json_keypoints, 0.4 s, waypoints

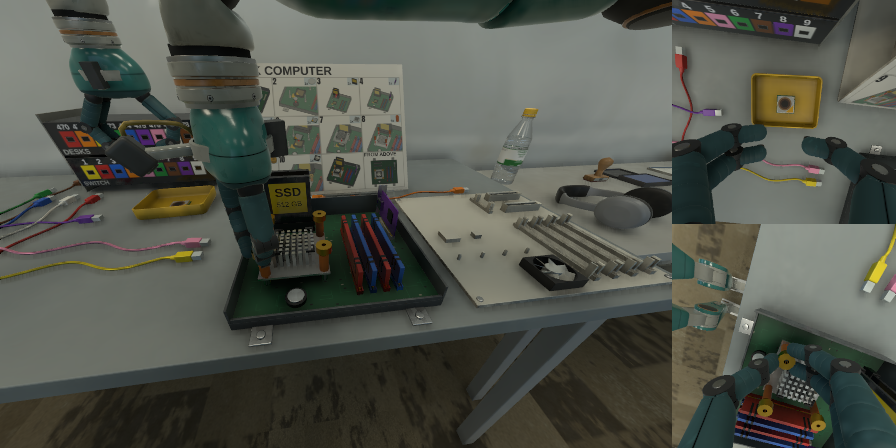R 407 47 71, 0 0 -100, 92 40 0, 8, tips 0 -13 145, 12 11 147, -12 13 146. L 647 264 126, 9 1 -100, 6 -100 -1, 33, tips 0 26 130, 12 -24 131, -12 -25 131. Base. Head -8 33. Camera 196 -12 235, 83 -12 -54, -14 -99 0
{"right": {"points": [406.8, 46.9, 191.3, 394.5, 41.1, 71.2, 419.9, 52.1, 71.3], "thumb": [0.0, -12.8, 145.2], "index": [11.5, 11.3, 146.7], "middle": [-11.5, 12.6, 146.0]}, "left": {"points": [636.6, 262.0, 245.1, 649.0, 237.0, 125.4, 645.7, 290.3, 125.8], "thumb": [0.0, 26.0, 130.1], "index": [11.5, -24.5, 130.7], "middle": [-11.5, -24.6, 130.9]}, "base": [0.0, 0.0, 0.000], "head": [-0.141, 0.575]}

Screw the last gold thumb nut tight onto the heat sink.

{"right": {"points": [407.3, 47.5, 191.3, 399.5, 52.0, 71.2, 417.3, 42.9, 71.4], "thumb": [0.0, 2.8, 137.3], "index": [11.5, -0.9, 141.4], "middle": [-11.5, 1.6, 141.1]}, "left": {"points": [637.0, 261.6, 245.1, 649.1, 236.8, 125.3, 645.7, 290.0, 125.8], "thumb": [0.0, 26.3, 130.1], "index": [11.5, -24.1, 130.8], "middle": [-11.5, -24.1, 130.8]}, "base": [-0.1, -0.2, 0.000]}
